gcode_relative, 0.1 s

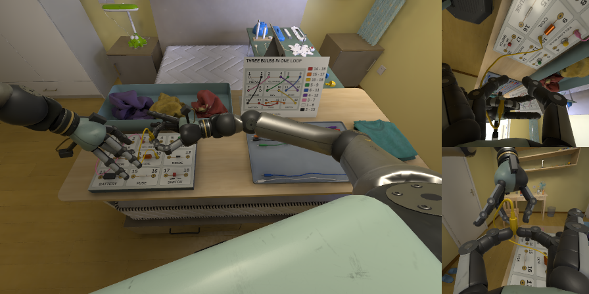R 495 71 280, 7 100 0, 100 -7 0, 5, tips 0 -13 129, 23 91 139, 0 9 130, -23 82 143. L 507 149 261, 7 -49 -87, 99 17 -2, 23, tips 0 21 145, 23 -103 129, 0 -20 147, -23 -97 134. Base. Head -19 54. Camera 124 -23 686, 55 -19 -81, -32 -95 0

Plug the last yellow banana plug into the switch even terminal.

T1 G91 G1 X-1.4 Y1.3 Z-0.5 A0.0 B0.0 C0.0 S0.0
T2 G91 G1 X-3.0 Y-4.5 Z7.5 A0.0 B-0.6 C-3.1 S22.8
